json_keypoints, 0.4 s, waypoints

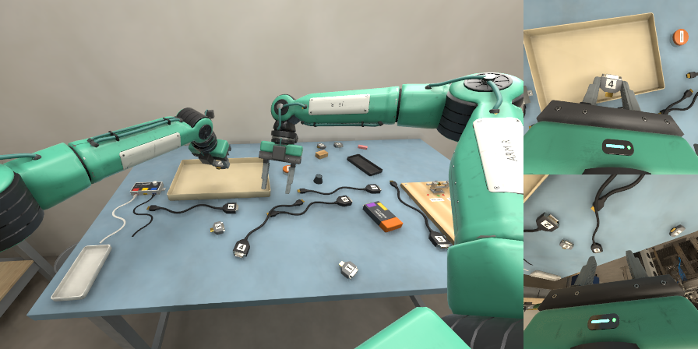R 544 -269 143, -38 32 -87, -65 -76 0, 57. L 752 -166 123, 37 -33 -87, -66 -75 0, 39. Base. Camera 136 -39 533, 73 -33 -60, -42 -91 0
{"right": {"points": [589.1, -307.6, 246.8, 568.9, -239.8, 142.6, 518.7, -297.9, 142.8]}, "left": {"points": [707.2, -126.6, 227.6, 732.1, -188.3, 123.6, 771.0, -144.2, 123.3]}, "base": [0.0, 0.0, 0.000]}

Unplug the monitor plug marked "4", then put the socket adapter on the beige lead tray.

{"right": {"points": [588.9, -307.5, 246.9, 568.9, -239.7, 142.6, 518.7, -297.7, 142.8]}, "left": {"points": [758.4, -140.4, 163.8, 787.7, -198.5, 60.0, 820.1, -161.6, 60.1]}, "base": [0.1, -0.1, 0.000]}
